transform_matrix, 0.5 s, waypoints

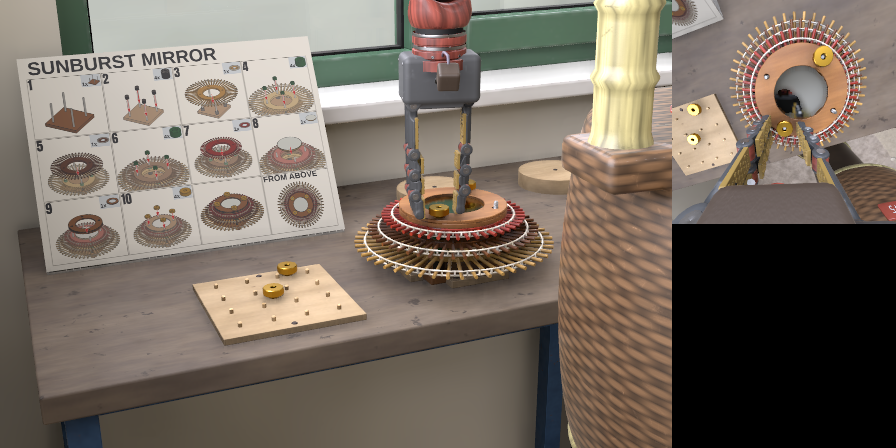R 409 177 109, 0 0 -100, -18 -98 0, 38. Camera -647 569 474, 92 -23 -33, -25 -97 -3
matrix: 0.983 -0.183 -0.004 0.409 -0.183 -0.983 0.003 0.177 -0.005 -0.002 -1.000 0.109; gripper: 0.038

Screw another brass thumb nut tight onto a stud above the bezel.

matrix: 0.997 -0.081 -0.002 0.414 -0.081 -0.997 0.007 0.192 -0.003 -0.007 -1.000 0.126
